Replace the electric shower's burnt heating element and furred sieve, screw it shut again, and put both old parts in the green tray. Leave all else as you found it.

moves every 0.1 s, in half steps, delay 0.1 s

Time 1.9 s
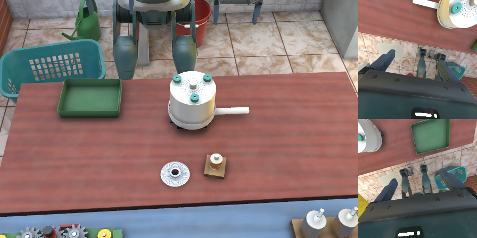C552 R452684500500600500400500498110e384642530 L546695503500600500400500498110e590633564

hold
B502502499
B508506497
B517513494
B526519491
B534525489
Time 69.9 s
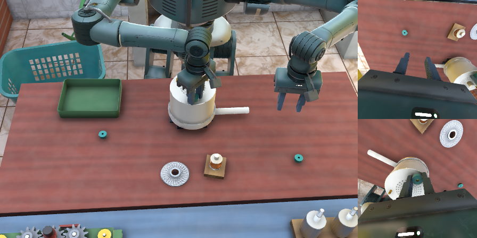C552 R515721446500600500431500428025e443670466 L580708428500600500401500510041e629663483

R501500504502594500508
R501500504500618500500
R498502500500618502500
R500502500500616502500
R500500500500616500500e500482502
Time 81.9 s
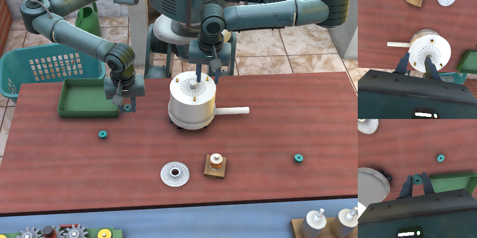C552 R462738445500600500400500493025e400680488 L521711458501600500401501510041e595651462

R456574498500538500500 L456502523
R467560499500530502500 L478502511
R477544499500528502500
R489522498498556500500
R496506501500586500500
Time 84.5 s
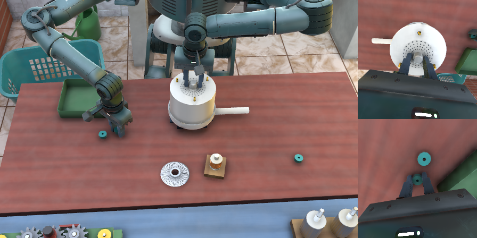C552 R454762445500600500425500566025e398690492 L515722461500600500401500510022e588654459

hold
hold
L500500500500500500494
hold
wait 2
L500478500
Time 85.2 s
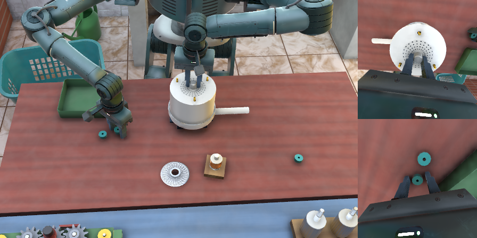C552 R454762445500600500425500566041e398690492 L515722461500600500400500510021e588654459

R500496500 L500452500
R500478500 L500422498
R504456501500500500506 L500404500
R513430503500494500500 L500392500e501452522
R522412505500488500500 L501394498e502452524
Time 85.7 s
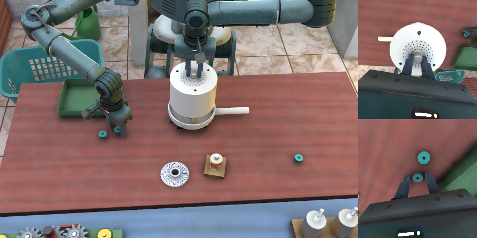C552 R455756445500600501424500565045e397687492 L515705461500600500401500510021e590646463

R533406509500482500500 L514400491e510460524
R544408512500480500500 L532412480
R555414514500478500500 L560442466
R563418516500478500500 L581472452
R568422517502478500500e543460463 L595494447
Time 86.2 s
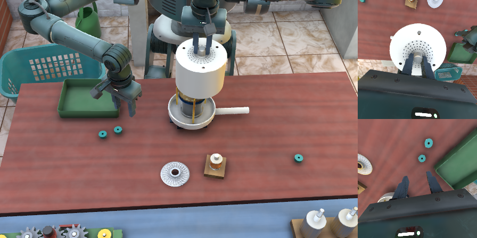C552 R464734447500600500416500554047e400679488 L522684457500600500401500510021e595641468

R570426517502478500500e545456465 L595500447
R572430518500476500500 L591506448
R579436521500476500500 L589516451e557528524
R587454523500478500500 L578542457e550532519
R594470525500478500500 L564566465e544540514
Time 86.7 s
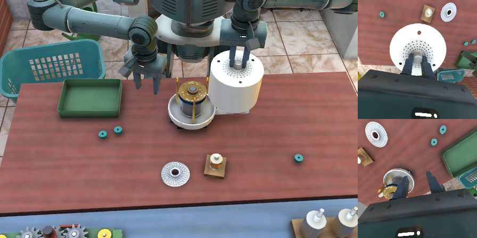C552 R485714452500600500406500533047e417667476 L548686443499600500401499510021e614650474

R599486526500476500500 L549586472e537546510
R598498525500478500500 L542594476e533548509
R594512525500478500500 L538596479e527542508
R583524522500480498500 L536594479
R553534514 L537592481
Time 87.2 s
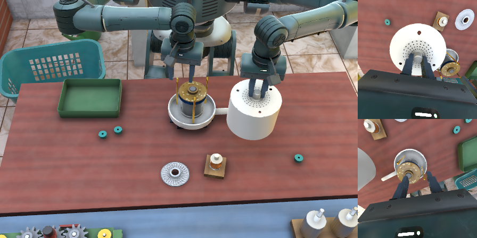C552 R510713459499600500401499513047e438666468 L560710436500600500401500510021e623662476

R522536507 L535586482
R505524503 L527568485
L518546490
R500500500500500500500 L509520494
hold
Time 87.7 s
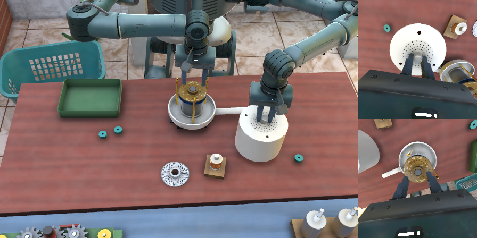C552 R515719460500600500401500510047e440668467 L567728432500600500401500510021e626669477

L500498500
hold
R498504499 L500502500
R498520499 L498514500
R498536499 L498528500
R498538499 L498532500
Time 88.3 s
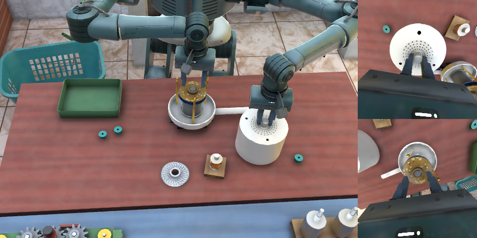C552 R514721460500600500401500510047e440669467 L567730432500600500400500510021e626670477

R498530499 L500524500
R500516500 L500510500
hold
hold
R500500500500498500480
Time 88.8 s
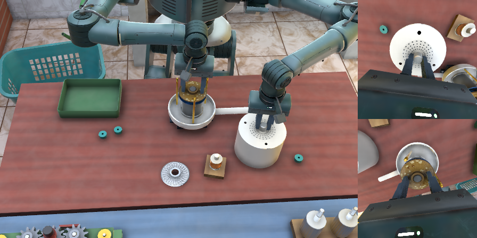C552 R514726460500600500401500510047e440672466 L567734432500600500400500510021e626672476

hold
R500500500500500500500
hold
L500502500500500500516
hold
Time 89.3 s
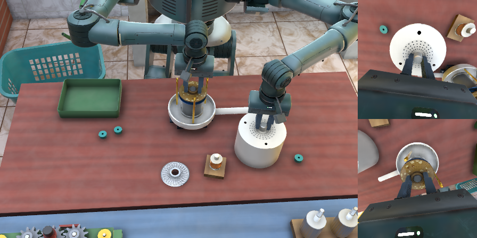C552 R514726460500600500400500510031e440672466 L567734432500600500400500510022e626672477

R500500500500500500495
hold
hold
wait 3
R500478500 L500478500
R498452500 L504454499500500500510
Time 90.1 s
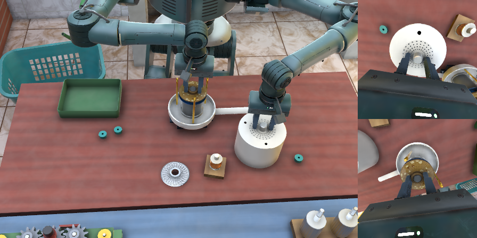C552 R514726460500600500400500510031e440672466 L567734432500600500400500510037e626672476

R484428504 L515430492e502470508
R463420509 L527418483
R434442515 L540416476
R411472523 L545424473
R399494525 L538442477
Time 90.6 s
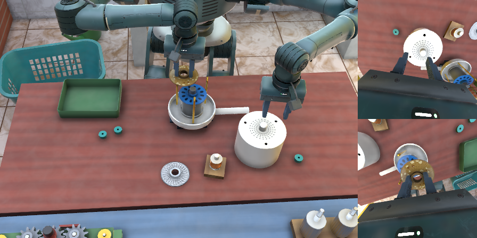C552 R502710463500600500400500510031e428665471 L575714427499600500401499510047e627665480

R397502524 L527460483
R397518526e404514555 L514480491
R401534525 L505494497
R409550523
R417560521
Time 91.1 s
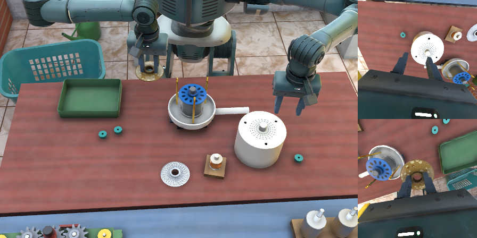C552 R479715469500600500400500510031e408669482 L578708425499600500401499510047e627664480

R419568521
R421568520
R419568521
R420566519
R422564518
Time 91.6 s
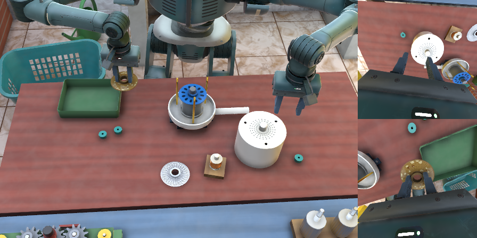C552 R455734475500600500400500510031e387681506 L578708425500600500401500510047e627664480

R426560519500500500500
R442548515
R459534509
R481516505
R494506501
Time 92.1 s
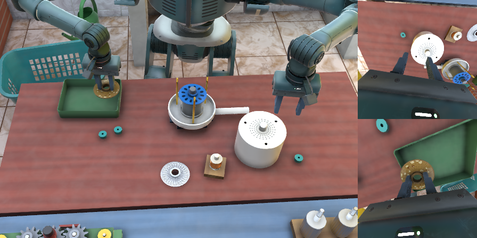C552 R442745479500600500400500510031e382684521 L578708425500600500401500510047e627664480

R500500500
hold
R498502499
R489518496
R480540494
R485556495e499506504
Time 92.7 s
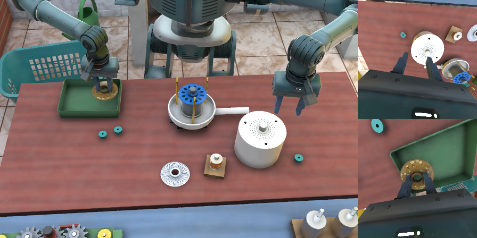C552 R441748478500600500400500510031e381684523 L578708425500600500401500510047e627664480

R493560497
R500548500
R500530502
R500512500
R500504500500500500516
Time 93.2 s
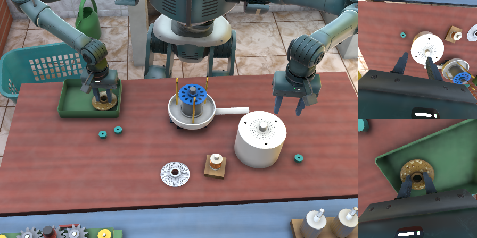C552 R439760478500600500400500510031e381687522 L578708425500600500401500510047e627664480

hold
hold
hold
hold
hold
R501476498500500500488
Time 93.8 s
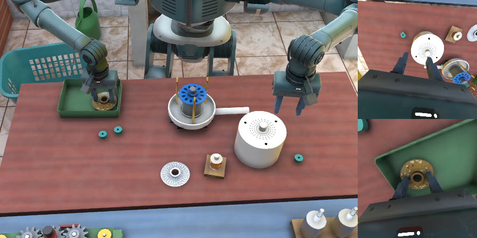C552 R439760478500600500400500510047e382687522 L578708425500600500401500510047e627664480

R505450497
R521424495
R541414492
R564416485
R580426481e533476410
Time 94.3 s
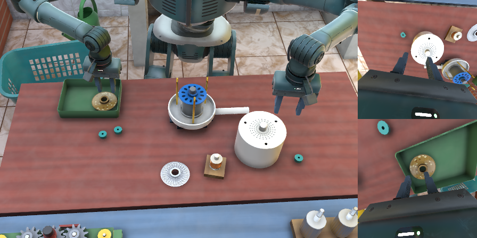C552 R445744476500600500400500510035e382684519 L578708425500600500401500510047e627664480

R588432480
R588432480
R588432482
R588432480
R588434480
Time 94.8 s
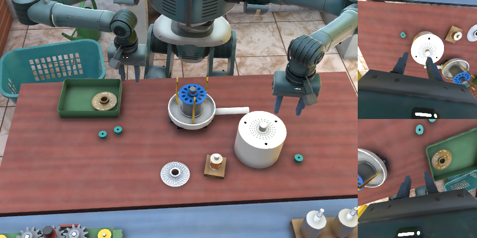C552 R467725471500600500400500510035e394677495 L578708425500600500401500510047e627664480

R588436480
R596446480
R602462478e595466439
R606480478e598474446
R607494475e602482454
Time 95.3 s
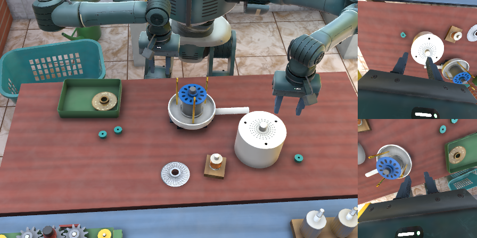C552 R495711465500600500400500510035e421667474 L578708425500600500401500510047e627664480

R605508476
R595518478
R561532488
R527540494
R505530497
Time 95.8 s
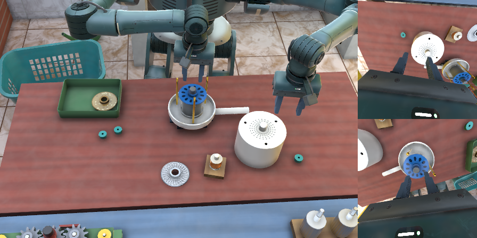C552 R514717460500600501400500510035e440668467 L578708425500600500401500510047e627664480

hold
hold
hold
R500522500
R500542500
R500546502
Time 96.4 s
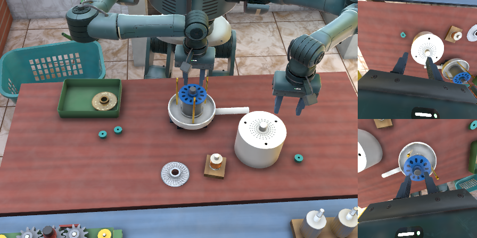C552 R514721460500600500400500510035e440671466 L578708425500600500401500510047e627664480

R500532502
R500518500
hold
hold
R500498500500500500480
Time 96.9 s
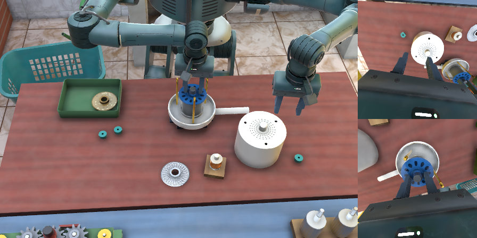C552 R514727460500600500400500510035e440674466 L578708425500600500401500510047e627664480

hold
hold
R500500500
hold
hold
R500500500500500500494
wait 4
R500476500
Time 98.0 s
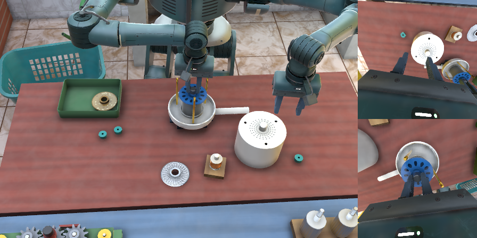C552 R514727460500600500400500510019e440674466 L578708425500600500401500510047e627664480

R500448500
R500416498
R500398500 L497500503
R500388500 L482502510
R497390497e508436515 L462502521
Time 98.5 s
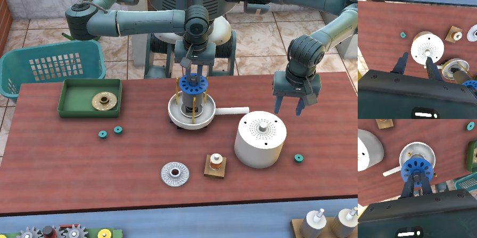C552 R514709460500600500400500510019e441663468 L578708425500600500401500510047e627664480

R477400483e487426525 L438504533
R454418468e467438528 L422504543e477484481
R427450451e446456531 L410504547
R411484443e436482527 L408504548
R406504438 L409506550
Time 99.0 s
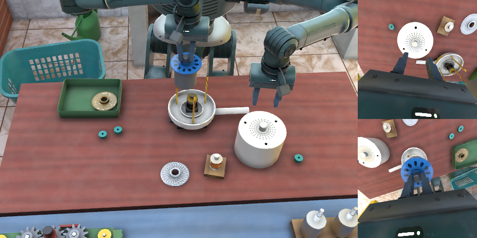C552 R506689454500600500400500509019e435651473 L562709434500600500401500510047e623661476

R408516439 L411504549
R418542445 L411504549
R430568455 L409506550
R444586462 L409506550e435482466
R450594469 L409506550e429478469
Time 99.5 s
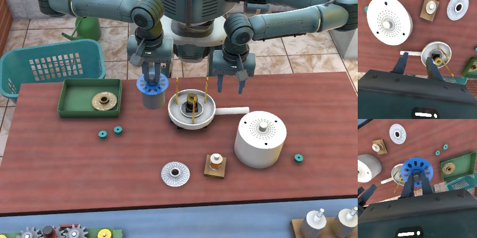C552 R482699439500600501400500509019e418660477 L536711448500600500401500510047e606657465

R454596472 L413510549e428482472
R454598470 L417522548e426492472
R456594469 L438548535
R456590471 L462570521
R466572477 L484566510
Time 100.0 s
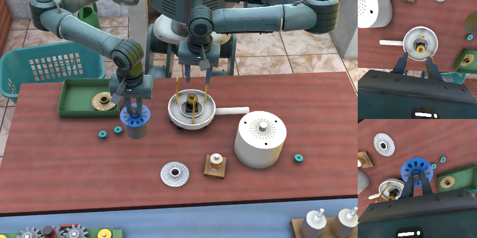C552 R471722432500600501400500509019e412670479 L517716459501600500400501510047e591655460

R476550485 L495546503
R488524493 L500524500
hold
R502498500
L502500500
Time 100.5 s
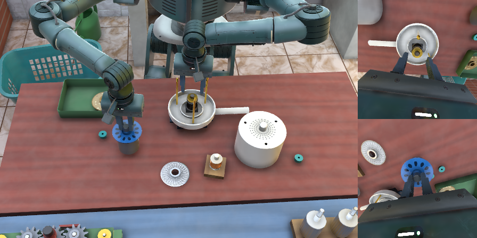C552 R465734428500600500400500510019e410676479 L515726460500600500400500510047e588660457

hold
hold
R500516500 L500514500
R500530500 L500528500
R500534498 L500536500
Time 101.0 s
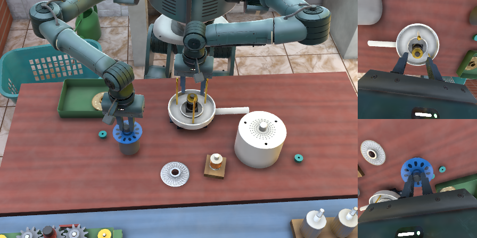C552 R465737429500600500400500510019e410677479 L515729460500600500400500510047e588662457

R500524498 L500534500
L500526500
L500518500
L500510500
hold
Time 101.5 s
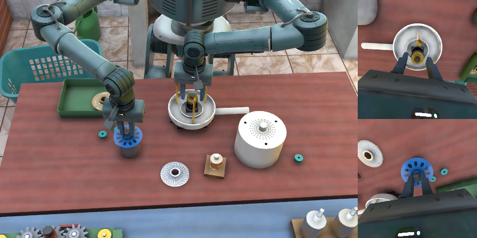C552 R465740428500600500400500510019e411679479 L515735460501600500400500510047e588665456

hold
R500504500500500500516 L500500500500500500479
hold
hold
hold
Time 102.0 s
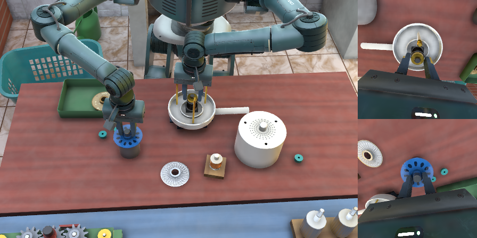C552 R465740428500600500400500510035e411679479 L515736460500600500400500510031e588665456

hold
hold
L500500500500500500495
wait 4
L500476500e505478505
L500448500
L500416498
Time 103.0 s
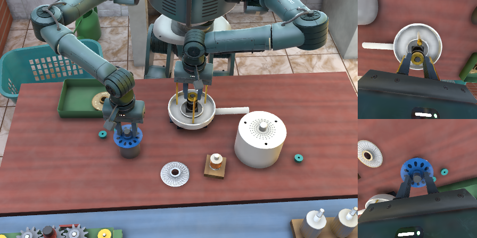C552 R465740428500600500400500510035e411679479 L515732460500600500400500510031e588664456

L503402493500498500500
L509412475500490500500
L515434458500480500500
L522464437500470500500
L526484424500464500500
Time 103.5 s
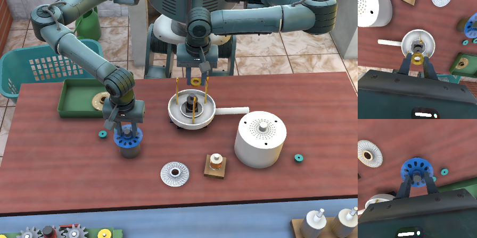C552 R465740428500600500400500510035e411679479 L518711452500600500400500497031e592654460

L531498419500460500500
L529502419498460500500e509502502
L529512421498460499500e504504499
L526522426498462499500e499510496
L523538433500462500500e499518494
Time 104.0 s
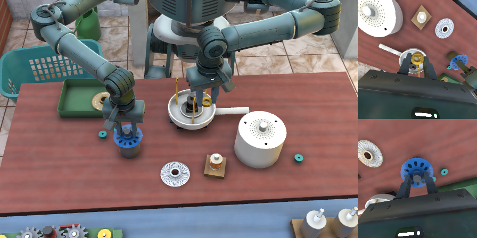C552 R465740428500600500400500510035e411679479 L525713432500600500407500463031e594656460

L522550437498460500500e496526491
L521558442498460500500e493528489
R500496502 L520564444500462500500
R502476501 L518564446500462500500
R510450506500500500516 L517562451498464500500
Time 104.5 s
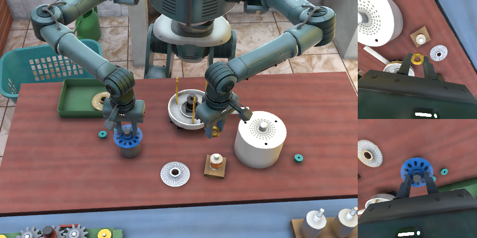C552 R465739428500600500400500510035e411679479 L530727417500600501424501435031e592662458

R529430520 L514548462498472500500
R551420533 L510534473498476500500
R568422544 L505516485498472500500
R575430550 L503506493500466500500
R580440553 L500500500500462500500
